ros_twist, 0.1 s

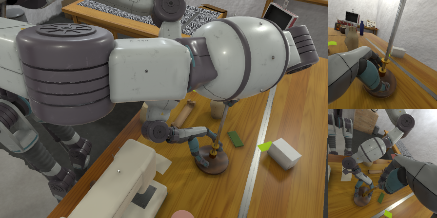R 739 -8 1112, 1 -2 -100, -62 79 -2, 0, tips 22 50 152, 30 59 152, 6 68 155. L 735 -6 818, 68 -26 -68, -48 -86 -15, 64, tips 22 -16 153, 30 -100 155, 6 -101 154. Base. Camera 657 -584 1602, -14 70 -70, 97 23 3

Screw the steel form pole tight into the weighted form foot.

right_twist: {linear: {x: 0.001, y: 0.005, z: 0.000}, angular: {x: 0.01, y: 0.00, z: -1.85}}
right_gripper: {position: 0.000}
right_thumb: {thumb_x: 0.000, thumb_y: 0.000, thumb_z: 0.000}
right_index: {index_x: 0.000, index_y: 0.000, index_z: 0.000}
right_middle: {middle_x: 0.000, middle_y: 0.000, middle_z: 0.000}
left_twist: {linear: {x: 0.000, y: 0.000, z: 0.000}, angular: {x: 0.00, y: 0.00, z: 0.00}}
left_gripper: {position: 0.067}
left_thumb: {thumb_x: 0.000, thumb_y: 0.000, thumb_z: 0.000}
left_index: {index_x: 0.000, index_y: 0.000, index_z: 0.000}
left_middle: {middle_x: 0.000, middle_y: 0.000, middle_z: 0.000}
cmd_vel: {linear: {x: 0.000, y: 0.000}, angular: {z: 0.00}}
